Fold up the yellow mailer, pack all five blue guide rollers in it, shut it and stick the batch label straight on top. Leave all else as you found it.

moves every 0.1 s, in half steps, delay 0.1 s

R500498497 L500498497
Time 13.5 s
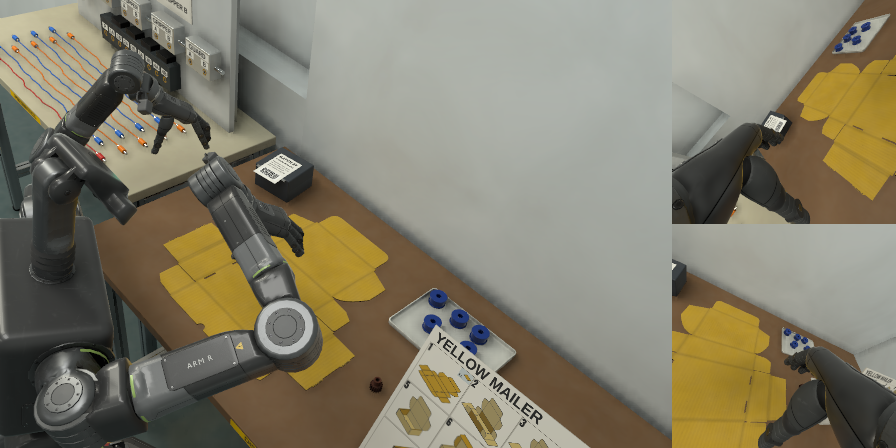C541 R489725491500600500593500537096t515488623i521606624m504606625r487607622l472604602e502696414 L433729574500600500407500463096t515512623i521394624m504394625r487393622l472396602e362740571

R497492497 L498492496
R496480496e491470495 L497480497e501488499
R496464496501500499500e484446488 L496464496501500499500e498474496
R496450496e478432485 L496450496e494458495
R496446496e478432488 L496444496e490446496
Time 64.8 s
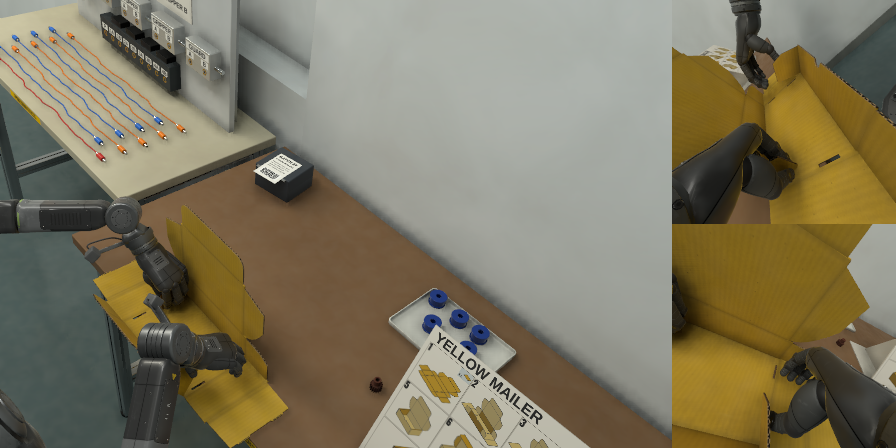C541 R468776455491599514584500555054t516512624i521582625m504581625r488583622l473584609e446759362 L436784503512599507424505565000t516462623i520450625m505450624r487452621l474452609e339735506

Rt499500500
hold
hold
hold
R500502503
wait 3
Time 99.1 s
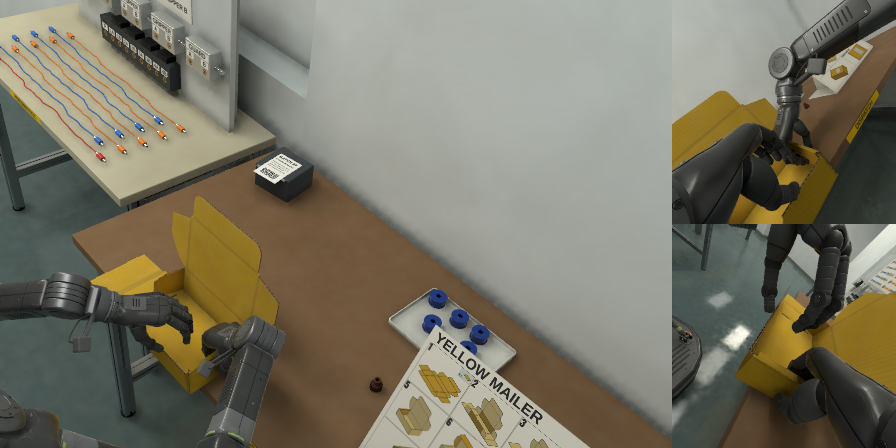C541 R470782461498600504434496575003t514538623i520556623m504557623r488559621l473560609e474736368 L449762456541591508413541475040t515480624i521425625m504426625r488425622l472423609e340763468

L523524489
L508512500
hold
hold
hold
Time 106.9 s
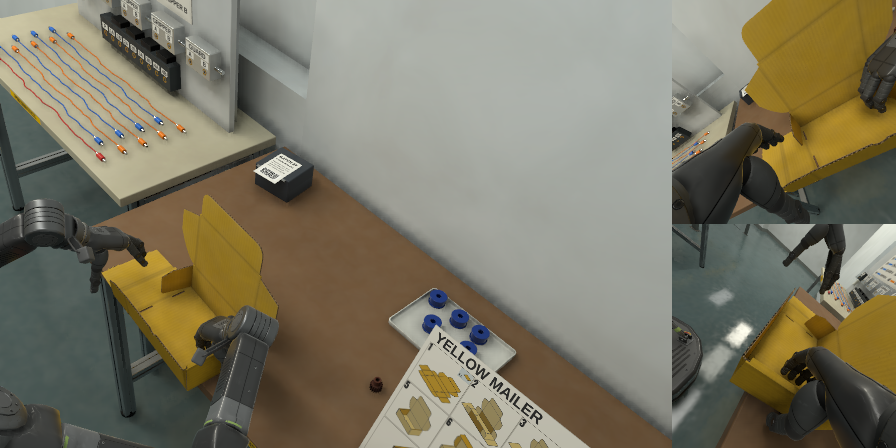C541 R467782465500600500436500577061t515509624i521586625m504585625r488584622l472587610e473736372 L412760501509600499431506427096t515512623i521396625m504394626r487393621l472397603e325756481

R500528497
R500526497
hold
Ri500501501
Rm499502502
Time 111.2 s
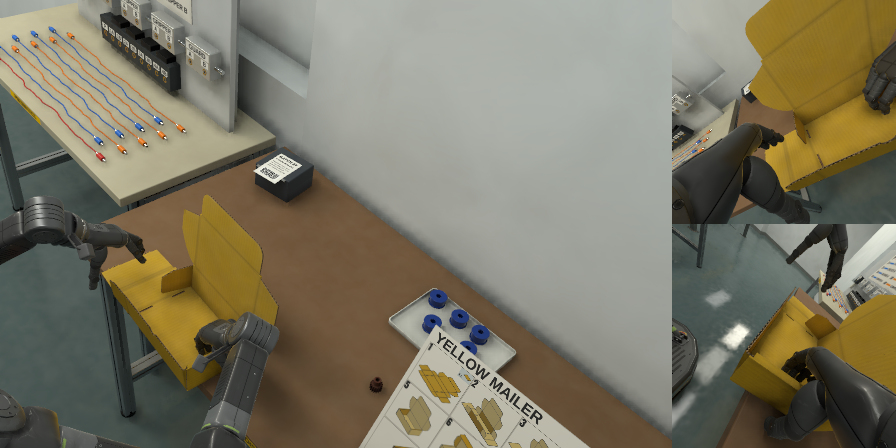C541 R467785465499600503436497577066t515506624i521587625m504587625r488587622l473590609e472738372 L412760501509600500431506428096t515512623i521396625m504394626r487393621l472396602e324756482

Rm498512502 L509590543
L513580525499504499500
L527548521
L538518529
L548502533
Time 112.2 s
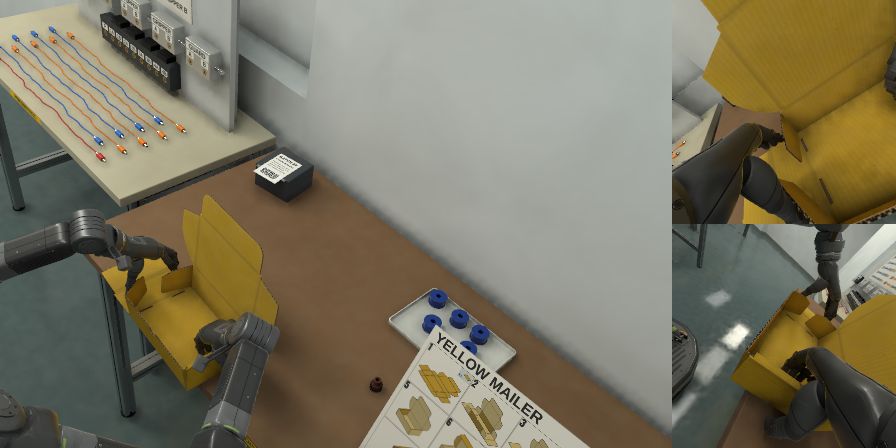C541 R467785465499600503436497577066t515506624i521587625m504587625r488587622l473590609e472738372 L428779512509600498426505433096t514512623i521396625m504394626r487393621l472396602e332757481

L552500442t502500500i501497499
L545500447
L531500463t505502500i502496499
L513500482i501497499
Rm499510502 L498502493500498500500t503502499
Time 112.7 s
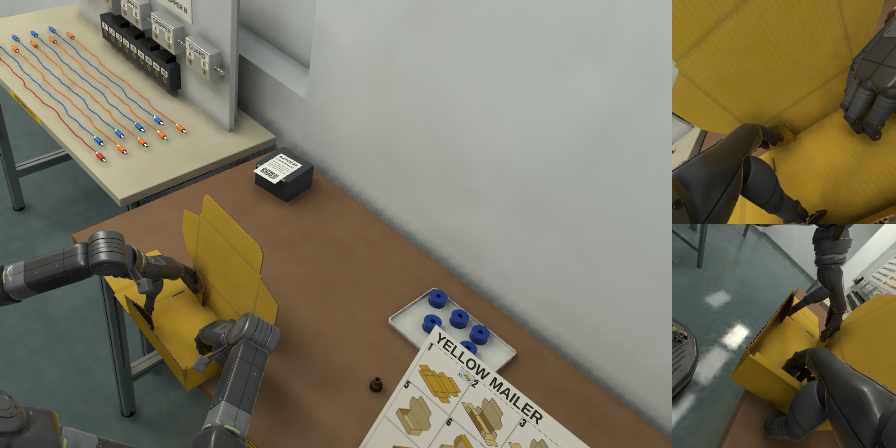C541 R467785465498600503436496577067t515506624i521587625m504589625r488587622l473590609e472738372 L440778499509600498426506433096t515511623i521395624m504394626r487393621l472396602e344759475

R499524499491496498500 L488502495500496500500t502502499
R500524500491492498500 L485500492500492500500t501502499
R501524501491490498500 L487500491499490501500t501503499
R501524499491490498500m499509502 L488502489499490501500t500506498
R501524499493490496500 L491500492500490500500
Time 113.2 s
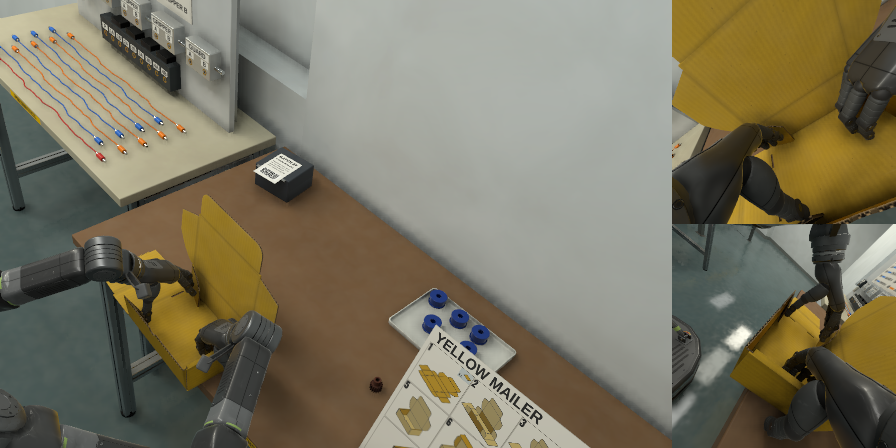C541 R468785465498600503432496573067t515506624i521587625m504589625r488587622l473590609e472737374 L438778496509600499430506429096t517507624i521393624m504394626r487393621l472396602e343760473

Rt500500501m498507503 L499486499t501508497
L502468507
Rm498506503 L493442523t500506498e513486530
Rt499500500m498505502 L481434534t497502499e508482539
L484456526499500501500t500499500
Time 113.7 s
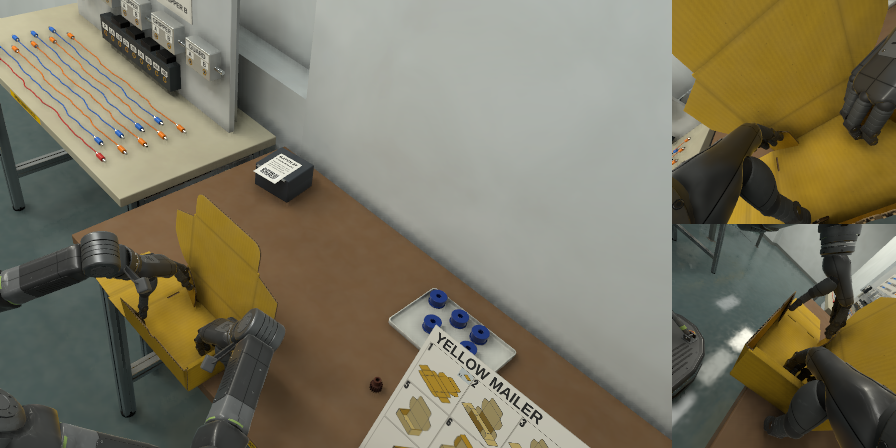C541 R468785466498600504429496570067t516506625i521587625m504590626r488587622l473590609e472737375 L436772497509600500433506426096t517513622i521393624m504394626r487393621l472396602e344760474

Rm498504502 L495484512t501498501i500501500
Lt498499501
Rm498504502 Lt498500501
Rm498503502 Lt500500501
Rm498502502
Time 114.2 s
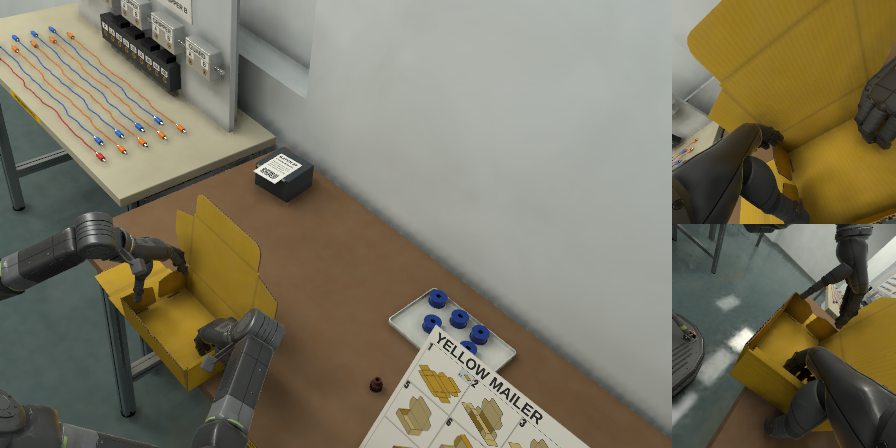C541 R468785466498600503429496570067t515506625i521587625m504590625r488587622l473590609e472737375 L434766500509600499433506426096t514512623i521394624m504394626r487393621l472396602e345758477

Lt501500500
R503524497m498502502
Rm498501502 Lt499500500
Rt499501499 L500502503t499497501i500503501m500501500r500502500l500501500
Rm498500502 L481498518504518498500t499492502i500512502m500506500r500508500l500505503
Rt500501500i501501500 L454494539510544498500t500487501i500517501m500512499r500513500l500508504
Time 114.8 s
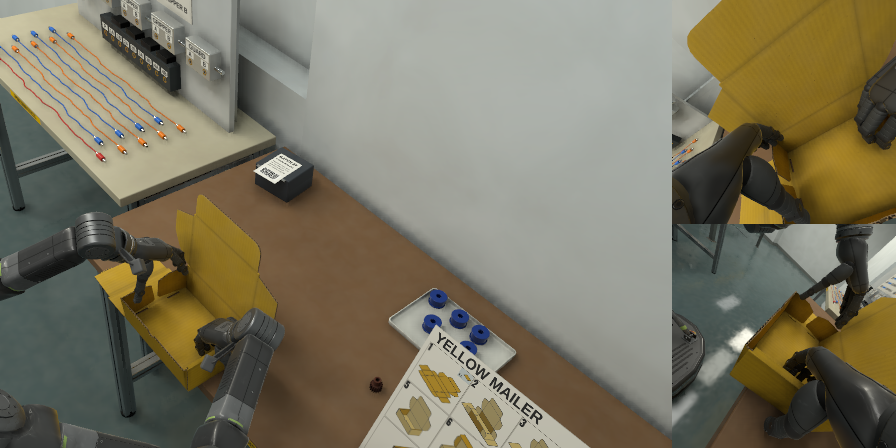C541 R468785466498600503429496570067t515506624i521587625m504590625r488587622l473590609e472737375 L434766500509600499433506426096t515512623i521395624m504394626r487393621l472396603e345758477

L435490554512562495500t500488501m500511500r500513500
Rm498499502 L431492556514566494500t500490500i500511500m500512500r500513500l501507503
Rt501500500 L429506552511564488500t500490499i500511500m500512500r500513500l501507503
L430526545505564480500t500490499i500513500m500512500r500513500l500511502
Rm498499502 L433536542500560476500t500490500i500512500m500512500r500512500l500514501
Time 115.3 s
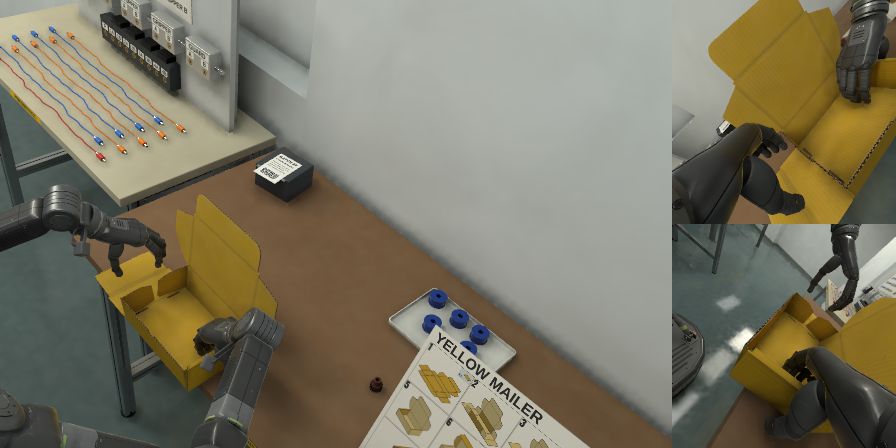C541 R468785466498600503429496570067t515506624i521587625m504589625r488587622l473590609e472737375 L419765511515599504406515468065t515494625i521416625m504412625r488414621l473407608e318749490

L438536541499554477500t500489500i500512500m500512500r500512500l500512500
L441536541499550477500t500490500i500505500m500512500r500510500l500512500e448466504
Ri499500500 L443538540499546475500t500490500i500504500m500505500r500505500l500506500e474496487
L441540536496544469500t500496500m500505500r500503500l500505500e499520477
Rm499499503 L442544531489538458500t500497500m500503500l500504500
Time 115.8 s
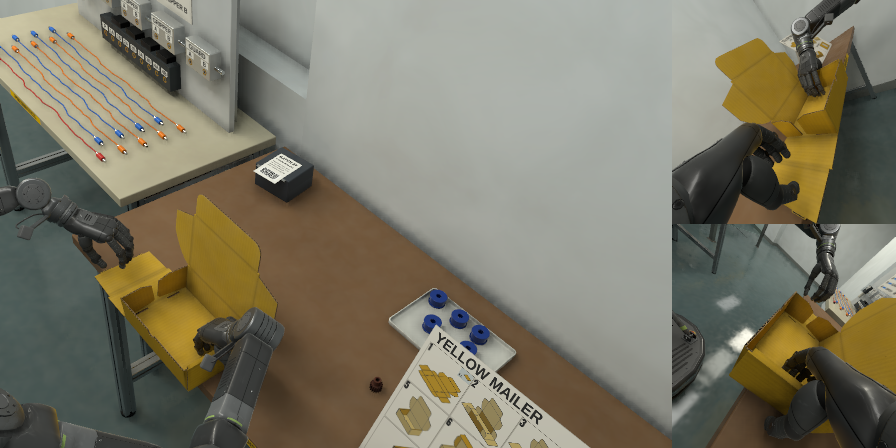C541 R467785466498600503429496570066t515506624i521587625m504588625r488587622l473590609e472737375 L402774520535594493408535515034t515479624i521431625m504429625r488431621l473426609e297739492

L445550526482530449500t500500499m500501500
L463558515479520443500t500493498i499505499m500501499
Rm499499502 L489558501479510443500t500499500i500501500m500501500
Rm499499502 L523538480485504463500t500497500i500502500
L545512468t501491499i500504499m500504500
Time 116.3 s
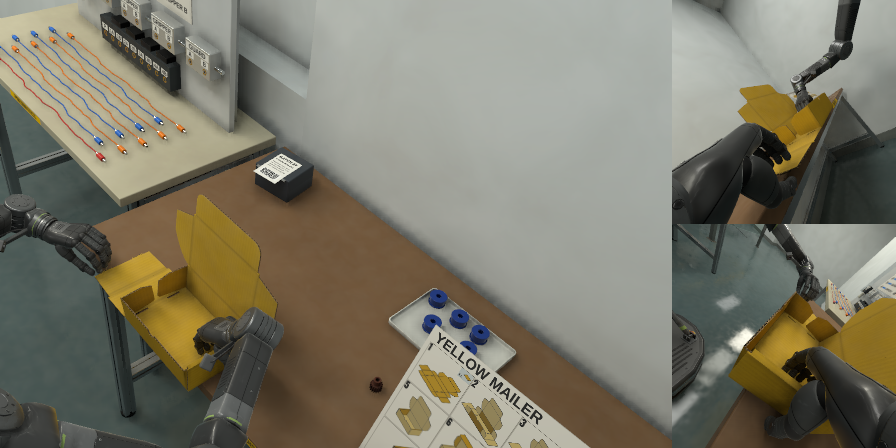C541 R467785466498600503429496570066t515506624i520587625m504587626r488587622l473590609e472737375 L391787525569567472439575526024t515473623i521435625m504432625r488432621l473430609e309750485

L538480473t500501501i500498500m500501500
L519458488500502506500t500503501m500499500
L518436498503510511500m500498500
L532422497508518518500e491468543
L549414490512526522500e507460558
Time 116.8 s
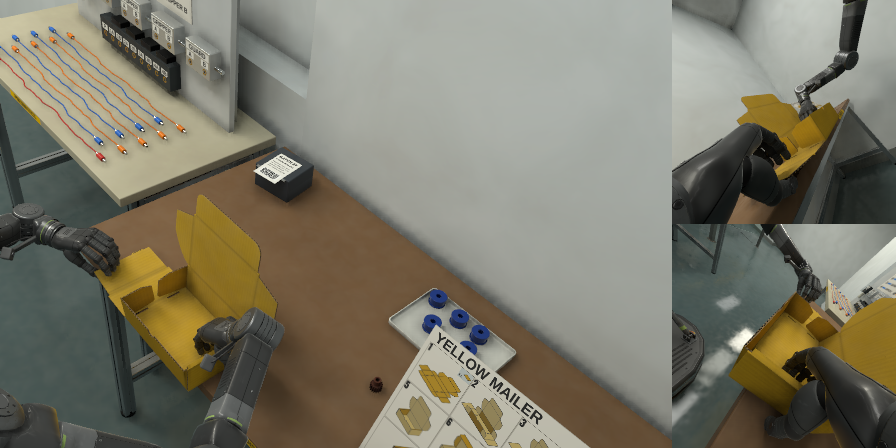C541 R467785466498600504429496570066t515506624i520587625m504588625r488587622l473590609e472737375 L398781520570564468442577527026t515474624i521433625m504433625r488432621l473430609e311752484

L559416483514528523500e527460562
L565422475515530522500t499498500e545462557
L563432466515528519500e553466548
L559444459512522514500t499497499e547478532
L549458455506512508500t500496499
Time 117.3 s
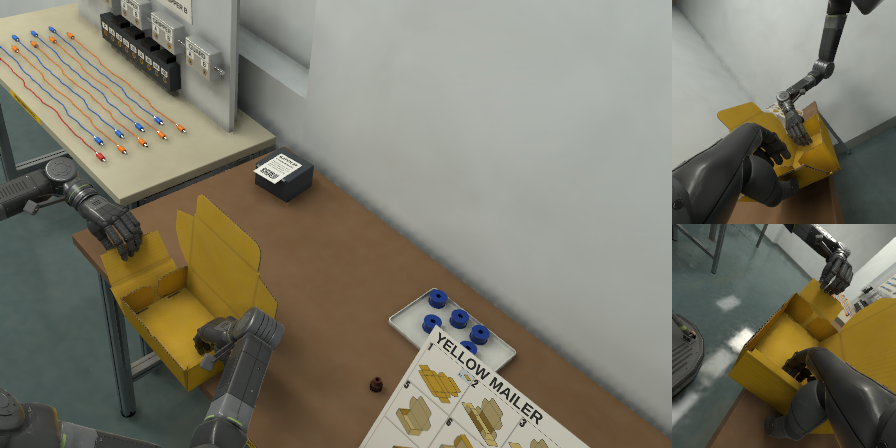C541 R467785466498600503429496570066t515506624i520587625m504588625r488587622l473590609e472737375 L411761515547580463438560550029t515476625i521433625m504433625r488432621l473430609e318742499

L524480476
L496504504
L461538537503500503500t500497499
L438564554506500505500t500497500
L450552544
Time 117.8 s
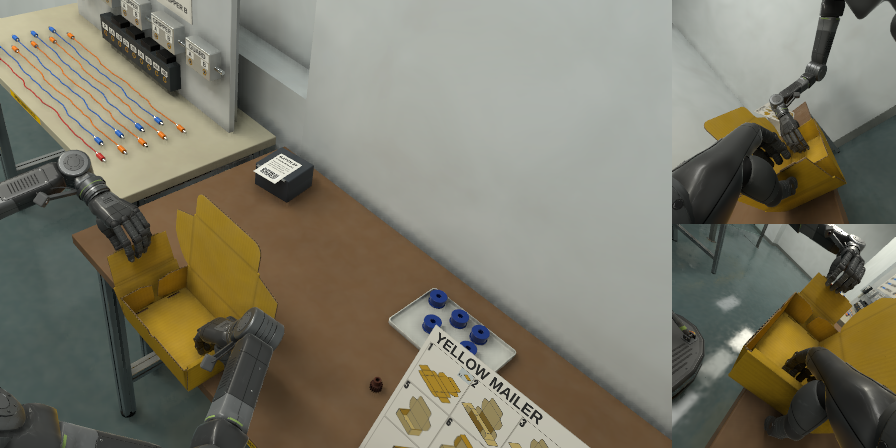C541 R467785466498600504429496570066t515507624i520587625m504588625r488587622l473590609e472737375 L413759512541583463438555556026t515473624i521433625m504432625r488432621l473430609e321740501

Rm498499502 L480524519t500499500
Lt500501500
Lt500502500
hold
hold
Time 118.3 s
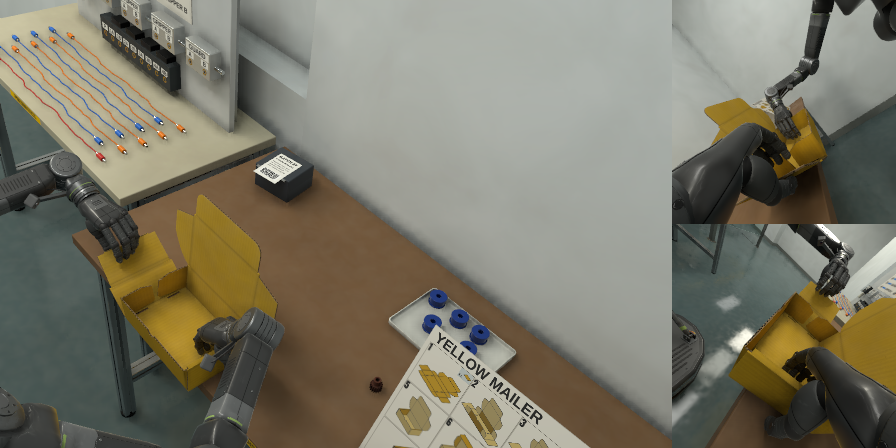C541 R467785466498600503429496570066t515507624i520587625m504588625r488587622l473590609e472737375 L406766518540585465437553557025t515473624i521433625m504432625r488432621l473430609e319740500

hold
L504500498
Ri501500500
hold
hold
L480502528
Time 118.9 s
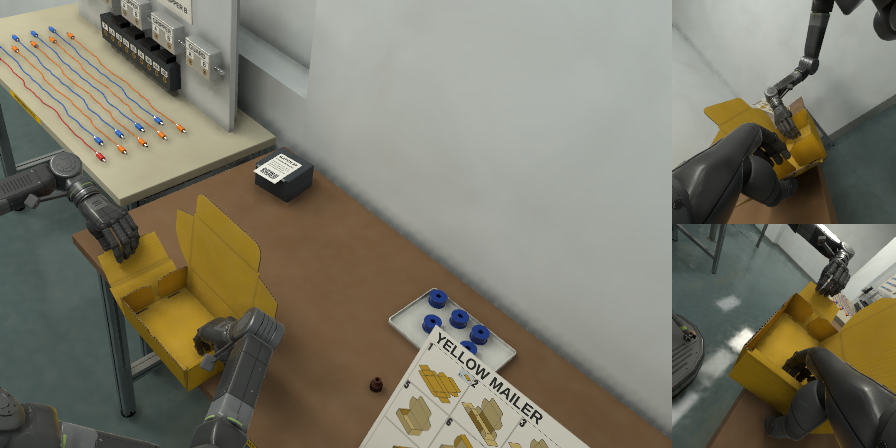C541 R467785466498600503429496570066t515507624i521587625m504588625r488587622l473590609e472737375 L407766518540585465437553557027t515474624i521433625m504432625r488432621l473430609e319740500

L453506558
L438508584500500503500
L439516585502500504500
Rm499499502 L471544547
Ri499500500 L508568500503500503500
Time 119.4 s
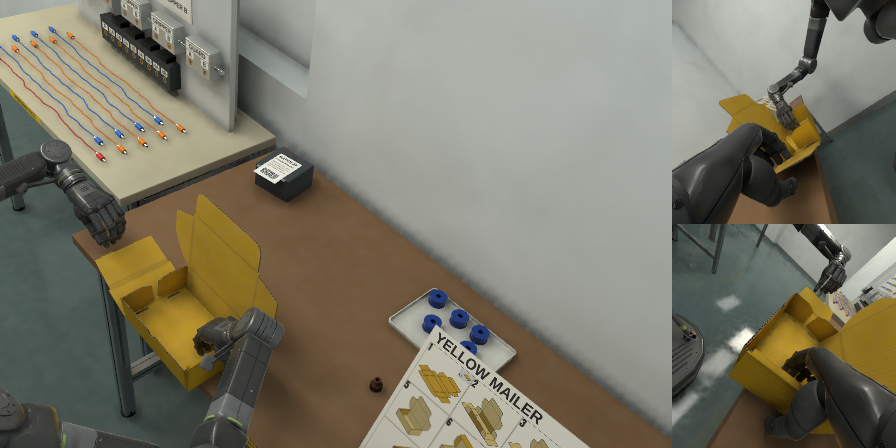C541 R467785466498600503429496570066t515507624i521587625m504588625r488587622l473590609e472737375 L395768532539585465437553557026t515474624i521432625m504432625r488432621l473430609e319735504

L528544472501502501500e509514490
L528492472
L534460469497500497500
L545454462494500495500
L557456455494500495500m500496502
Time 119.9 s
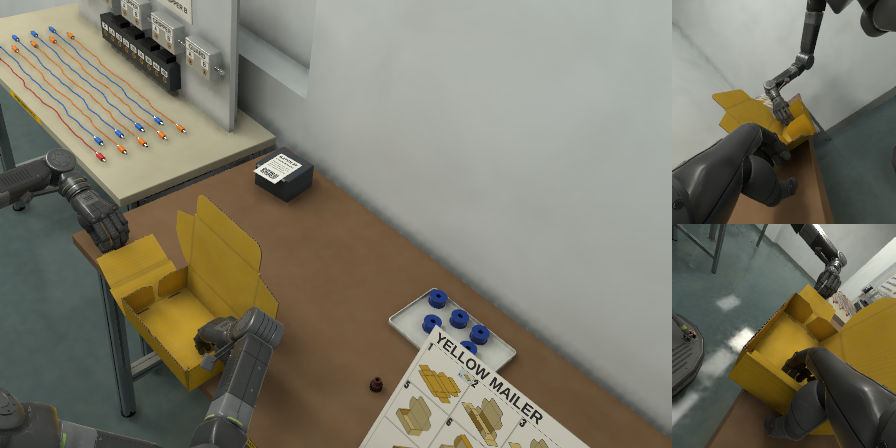C541 R468785466498600503429496570064t515507624i520587625m504586625r488587622l473590609e472737375 L398772529540585465437553557024t515474624i521434625m504436624r488432621l473430609e321737503

Rm499503502 L565462449494500495500m500495502
R502524491491500498500i501501500m500504502 L569472444m500495502
L569478444m500496501
Rm500504502 L565482446
Rm500504503 L560490449
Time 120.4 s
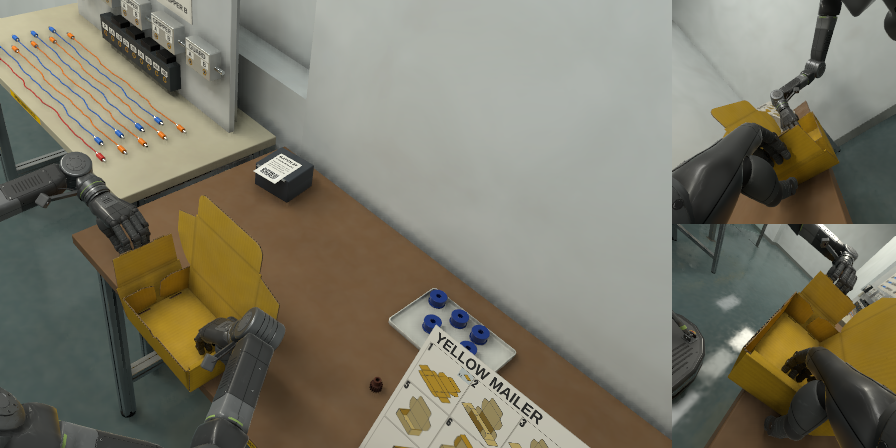C541 R468785466498600503429497570065t515507624i521588625m504586625r488587622l473590609e472737375 L414763516543582462440557555027t515474624i521433625m504432626r488432621l473430609e325741501

Ri501499501 L547502456
L531512469m499500500
Rm500504503 L521518476
R500524494i500498500m500505502 L520520478
L520520481503500506500m500501500e506502500
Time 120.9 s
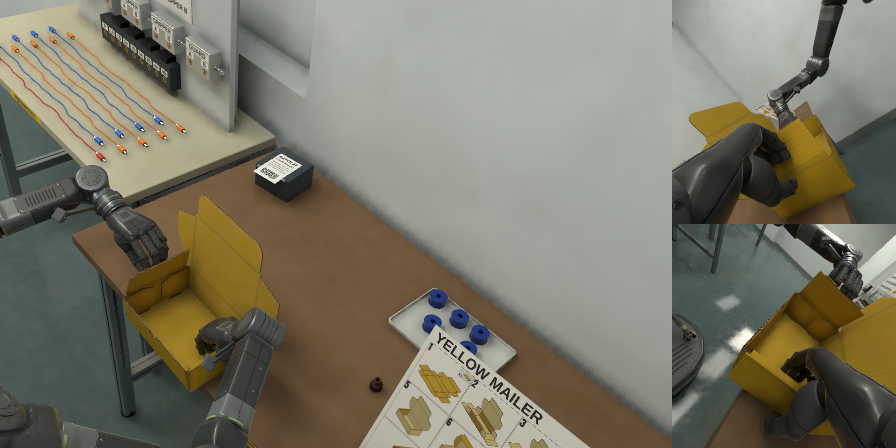C541 R468785466498600503429496570065t515507624i521588626m504586625r488587622l473590609e472737375 L425764507543582462439558555027t515474624i521433625m504431626r488432621l473430609e330744498

L518522484508500510500
Rm500506502 L515522489512500514500
Rm500507502 L512522495514500515500i500499501m501501500
L510520498514500515500i500499501
Rm500507502 L507516498515500516500m500501500
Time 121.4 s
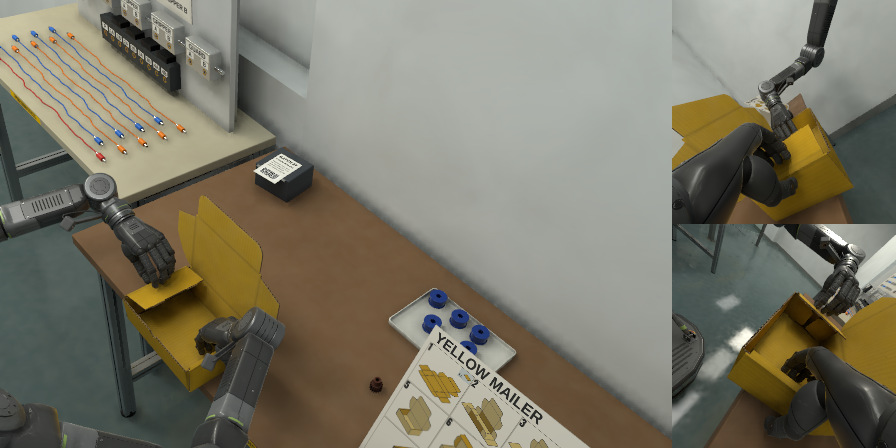C541 R468785466498600503429497570065t515507624i521588626m504586625r488587622l473590609e472737375 L429768503536587467435549559027t515474624i521433625m504432625r488432621l473430609e332744499

Ri500497499 L507514498516500518500
Rm499508502 L507514498518498519500
L503512500514498515500
Ri500499500
L500510503
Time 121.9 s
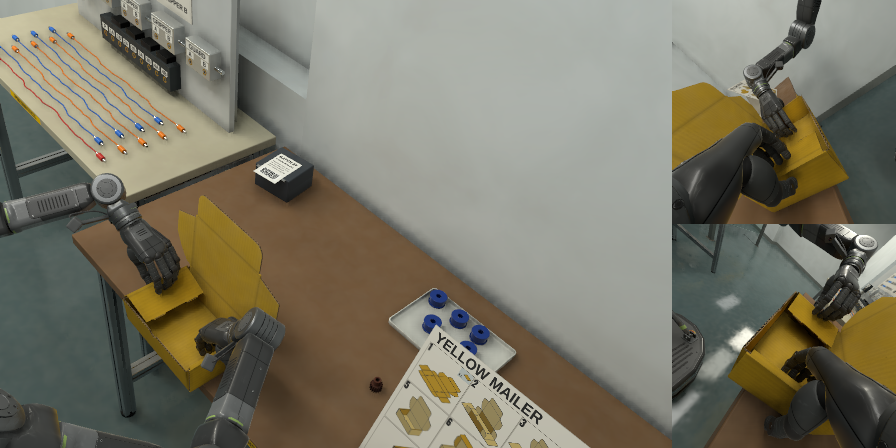C541 R468785466498600503429497571064t515507624i521586625m504587625r488587622l473590609e472737375 L430770503525595479430532563026t515474624i521432626m504433624r488432621l473430609e334741501

Ri500500501m500507503
hold
Ri500501501m500508503 L501510501502500504500m500500502
L507518498508500512500
Ri499502500 L511528497518500522500
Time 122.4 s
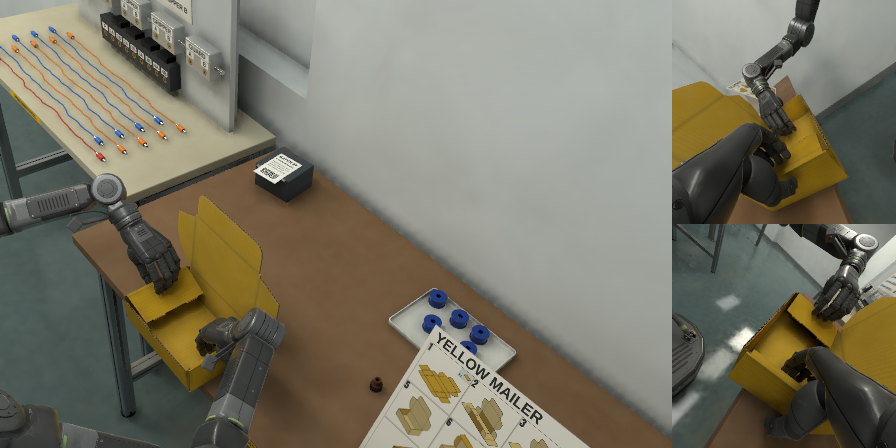C541 R468785466498600503429497570064t515507624i521585626m504587625r488587622l473590609e472737375 L430771503524595480430531564026t515474624i521432626m504433625r488432621l473430609e334741501

L510532498521500524500
L507530498520500523500
Ri500502500 L503524500515500519500i500501499m500503500
L501518501514500515500t501497500
L500514503m499503499
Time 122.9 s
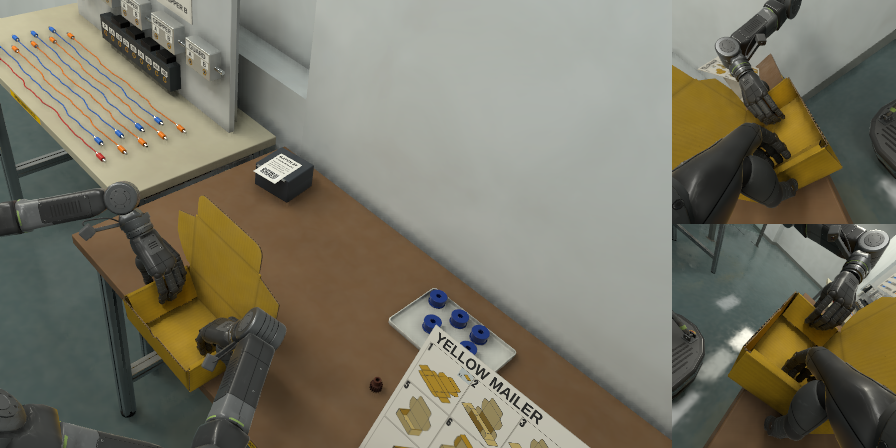C541 R468785466498600503429497570065t515507624i520587626m504587625r488587622l473590609e472737375 L432776502507600494426509567029t514476624i521432626m504431627r488432621l473430609e340738503

Ri500499500 L500508503t501496500
Ri500499500m499508502
Lm500502499
Rm499509502 Li500501500m501503499r500502500l500503500
L497504503t500498499i500504500m501502499r500504500l500505500
L494504503r500504500l500505500
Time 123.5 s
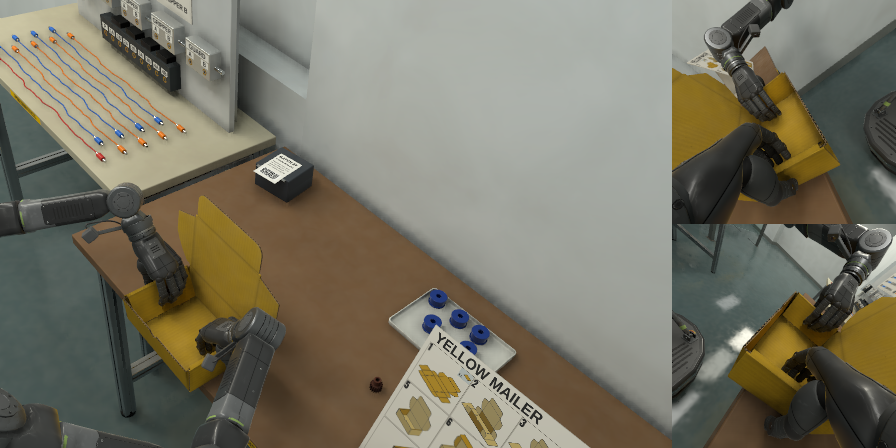C541 R468785466498600503429497570065t515507624i521587626m504587625r488587622l473590609e472737375 L432778502503600498426504567028t515475625i521433625m504432626r488432621l473431609e341738503

L493502505t501491498i500501500m500502499r500501500
L492500506t503476493i499507497m500505498r500502500
L492498509t505465487i499515495m500509497r500504499
Ri501499499 L495498506t505465485i499517493m500511496r501507498
L499496504t505471487i500516495m500510497r501508498l500501500
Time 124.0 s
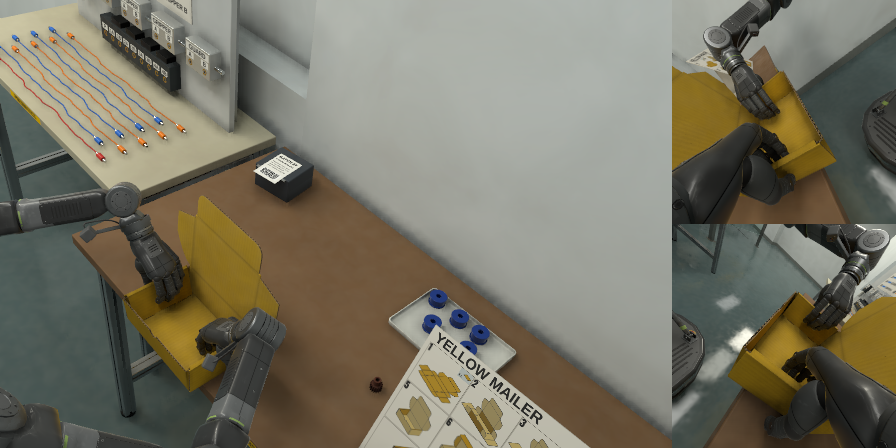C541 R468785466498600503429496570065t515507624i521588626m504587625r488587622l473590609e472737375 L430778503503600498426504567014t514466623i521438624m504436624r487435622l473436609e339738503

Lt505472487i500516494m501510497r501507498l500502500
Ri500501500m498510502 Lt505472487m501509497r500506498l500503500
L501494499t504473488i499513495m500508498r500503499l500504500
Lt504472487i499514495
Lm500508497
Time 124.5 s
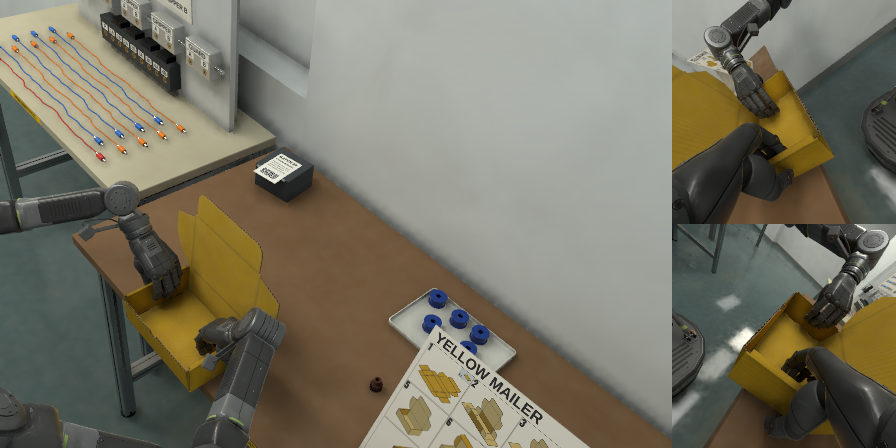C541 R468785466498600503429497570065t515507624i521587625m504587625r488587622l473590609e472737375 L429778504503600498426504567004t515461622i521443623m504441624r488439621l472438610e339738504

Lt504471486i499515494m501509497l501503499
Ri499500501m498510503
L503498500
L503502500
L501506499
L501514499
R498524496 L501520499
Rm499510502 L500524500
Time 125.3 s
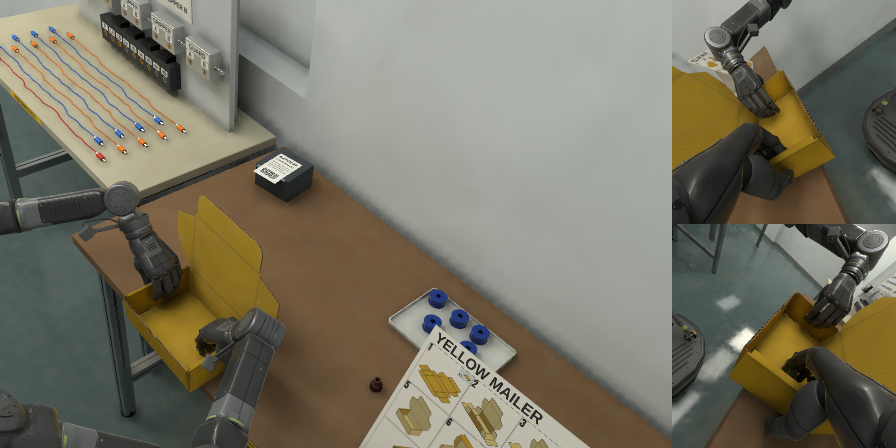C541 R468785466498600503429497570066t515507624i521587626m503587625r488587622l473590609e472737375 L429778504504600498426504567004t515462623i522444624m504442624r488440620l473439609e339738503

L500530500
Rm500510502 L500534500t505469484i499513494m500507497r500502500l500502500
L500536500
Ri501499499 L500536500
Rm501510502
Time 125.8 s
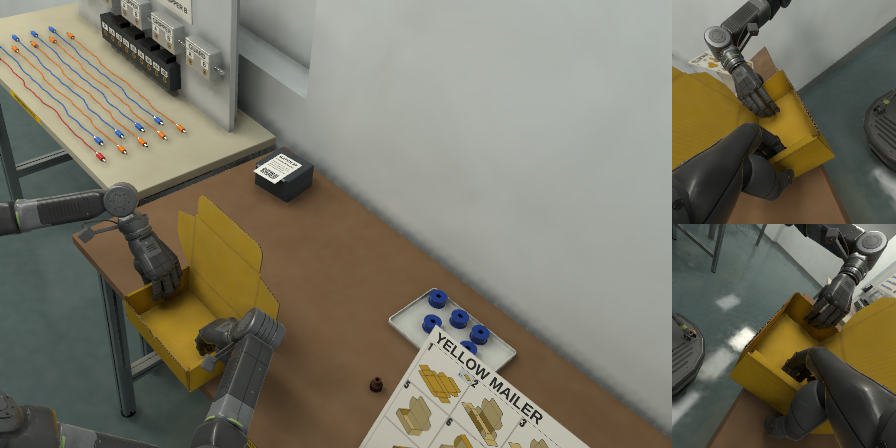C541 R468785465499600503429497571066t515507624i520588626m503588625r488587622l473590609e472737375 L429779504505600498426505567003t515462623i522444623m504442624r488440621l473439609e339738503

hold
hold
L500534500t504471486i498511495m500506497r500503499
L500536500t503475489i498509497m500505498r500502500
L500538500t503478491i498507498m500504499
L499538499t502481492i499507498
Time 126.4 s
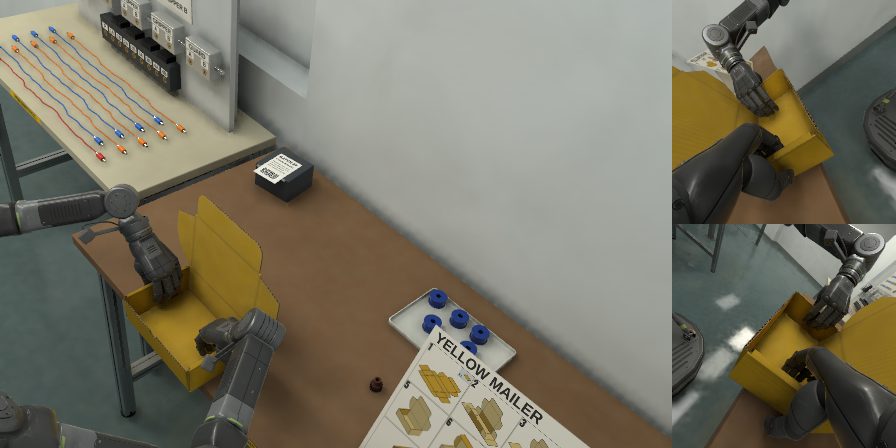C541 R468785466499600503429497571065t515507624i521587625m504588625r488587622l473590609e472737375 L430781504504600498426504567004t515462623i521444624m504442624r488440621l473439609e339739503

Rm500509502 L499532499t502482493i499506498m501504499
L499528499t502483494
L499528499t502484494i500505498m500503499
Ri500501501 L499526499t503484494i500505498
Rm500509503 L499520499t503485495
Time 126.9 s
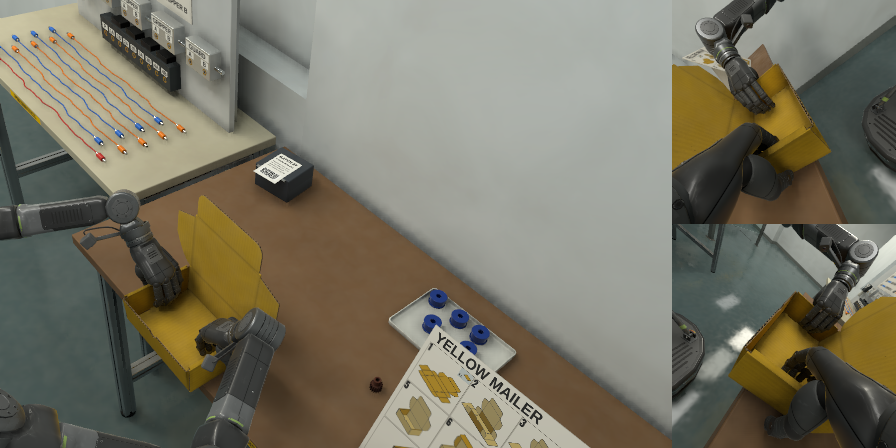C541 R468785466498600503429497571066t515507624i521587625m504588625r488587622l473590609e472737375 L430784504504600498426504567004t514462623i521444624m504442624r488440621l473439609e339740502

hold
Li500504499
hold
Rm500509502 Lt503487495i500503499m500502499r500501500
R497516497494500497500 L499516499t503490496i500502499m500501499
R499508499496500499500m499509502 Lt503491498i500501500l500501500
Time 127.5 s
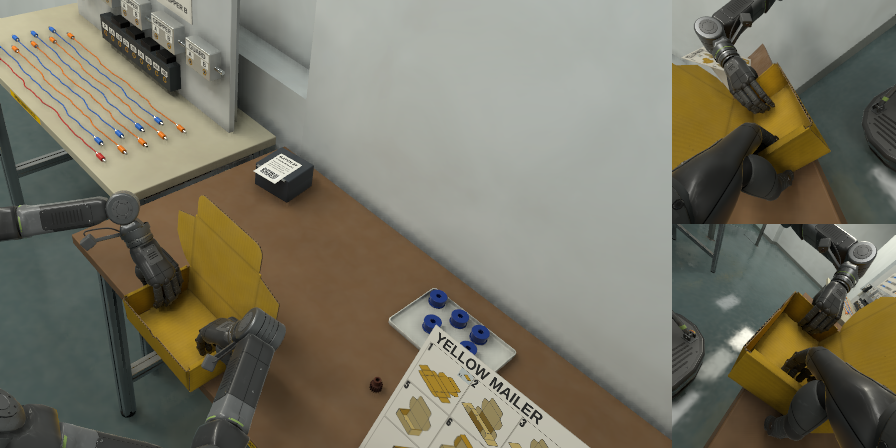C541 R468785466498600503429497571066t515507624i521588626m504588625r488587622l473590609e472737375 L430785504504600498426504567005t514463623i521443624m504442624r488440622l473439609e339740502

R497502500497500500500 L499516499t503493498i499500500m501500500
R496490502 Lt503493499i499499501
R497446500500506500500m500505500 Lt502493498i500498501m500499501l499501500
R496402499504516501500m500496499 Lt502494498
R476398500509528502500m500492498 Li500497501
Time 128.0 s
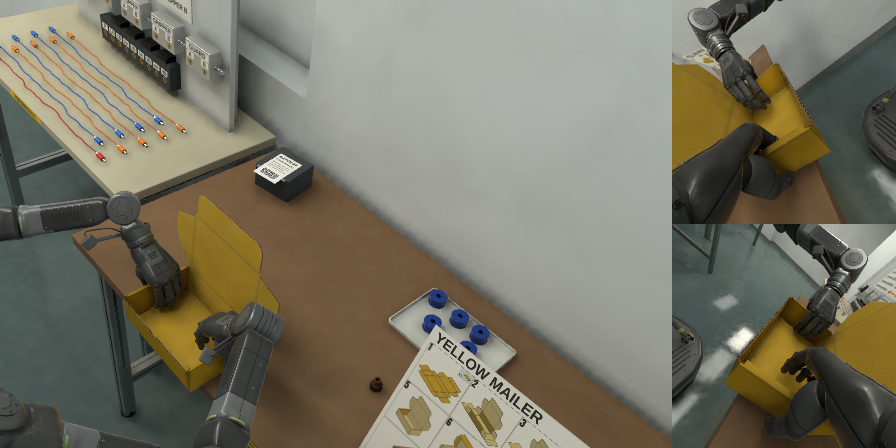C541 R468777466498600504432496573070t515507624i521588626m504596627r488587622l473590609e473736374 L430785504504600497426505567006t514464624i521444624m504442624r488440622l473439610e339740502

R452422505513538504500
R430454512517548505500m500496499 Ll500502500
R413472516520556507500 Lt502494499
R402482519522560509500
R402484522523560507500 Lm500498501
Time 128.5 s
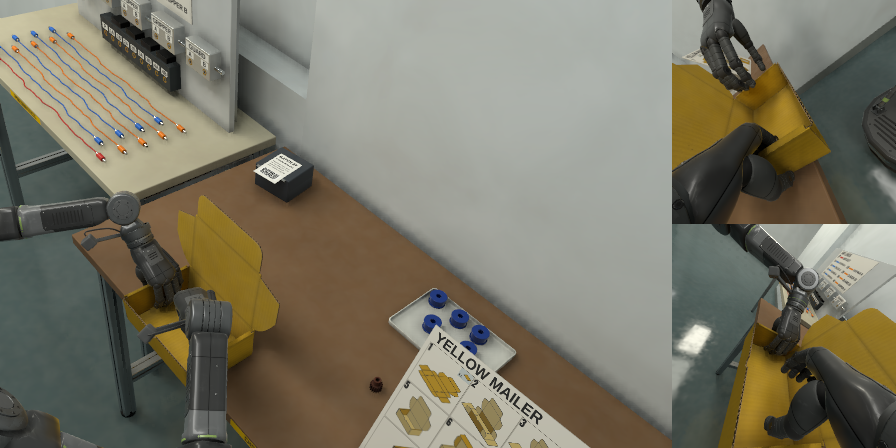C541 R452762468498598519466482592066t515507624i521588626m504588625r488588622l473590609e472739365 L430785504504600497426505567006t515464624i521444623m504442624r488441622l472440610e339740502

R398494532525562509500 Lt502494498
R397506542525564509500
R398520551520562507500e354578549
R402526555519558506500e378548554
R429532549514540502500e420524544
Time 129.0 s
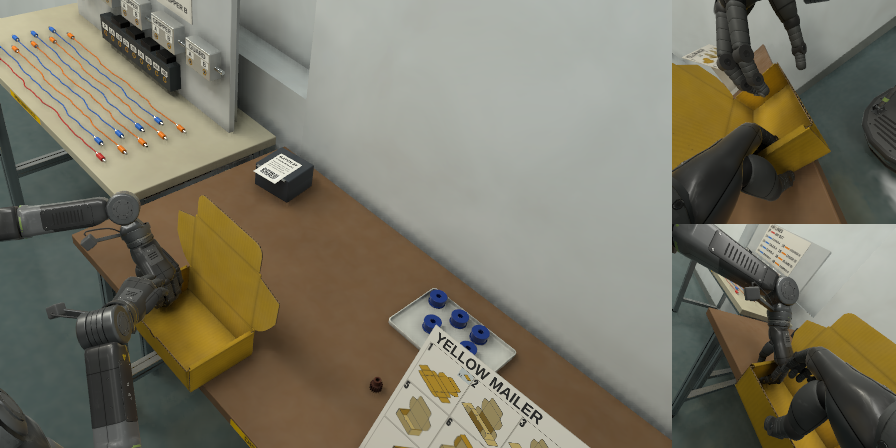C541 R425763479506593537521462590066t515507624i521588626m504588625r488588622l473590609e444759370 L430785504504600497426505567006t515464623i521444623m504442624r488441622l472440610e339740502

R462536539507520501500e453512528
R487528523
hold
Ll501502499
hold
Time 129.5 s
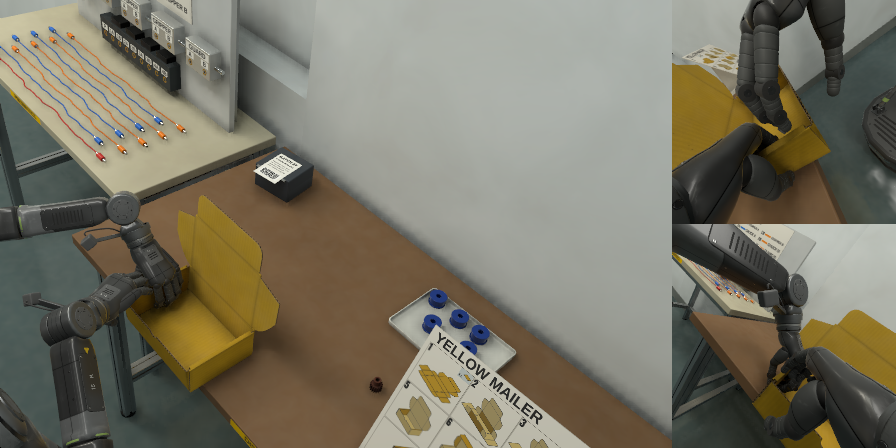C541 R417768485511591540534458585066t515507624i521588626m504588625r488588622l473590609e432763376 L430785504504600497426505567006t515464623i521444623m504442624r488440622l473440610e339740502

hold
hold
R504500501
R506502500
R506500500
R504500498
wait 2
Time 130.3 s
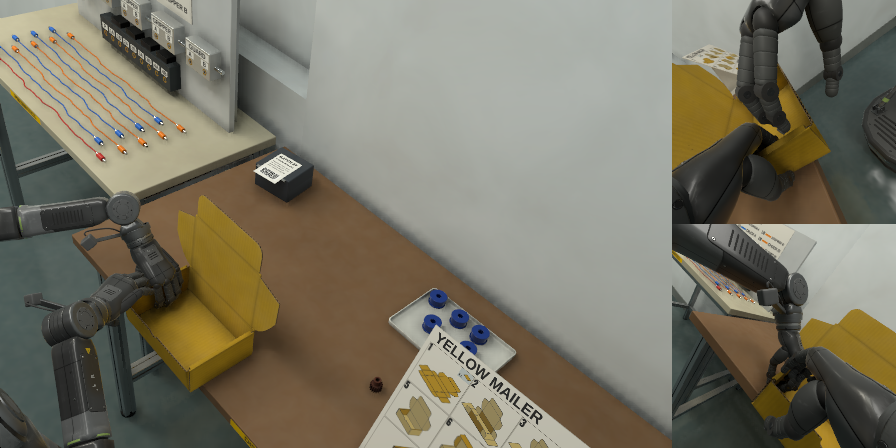C541 R418769486511591540533459585066t515507624i521588626m504588625r488588622l473590609e432763376 L430785504504600497426505567006t515464623i521444623m504442624r488440622l473440609e339740502

R503506500
R503512500
R503516500
R500514500 Lt501494498i500496502m500497502l500501500
R501514499
R501512499
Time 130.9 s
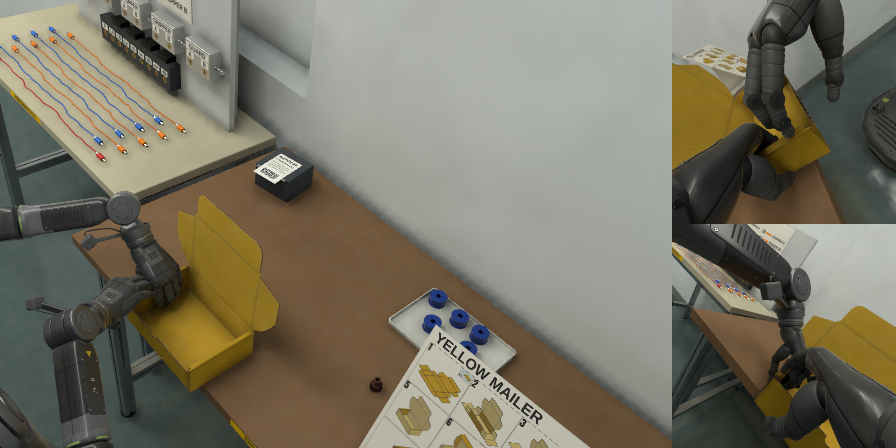C541 R418771486511591540533458585066t515507624i521588626m504588625r488588622l473590609e432763375 L430785504504600497426505567006t515464623i521444623m504442624r488440622l473440610e339740502

R503514500i500498500
R503516500
hold
Ri500496500
Ri500495500
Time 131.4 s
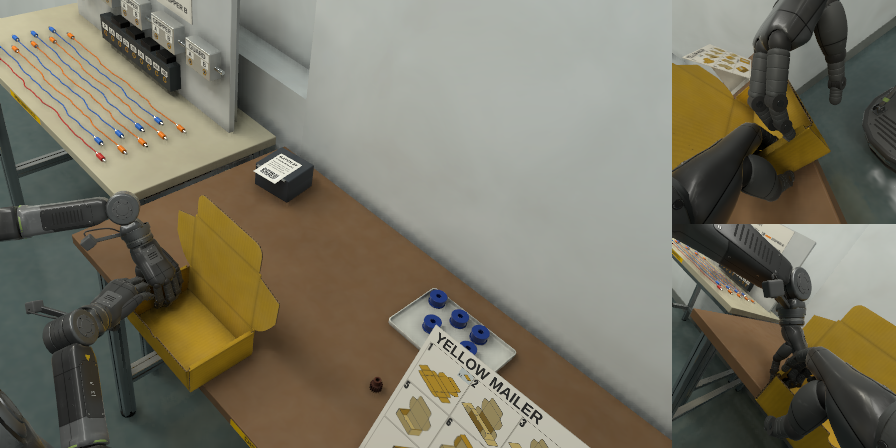C541 R418772486511590542533457584067t515506624i521591625m504588625r488588622l473590609e431763374 L430785504504600497426505567006t514464623i521444624m504441624r488440622l473439610e339740502

Ri500494500
hold
R506516497i499493501
R508520497i499492501
R508522497i499491501
R508524500i499490501
Ri499489501
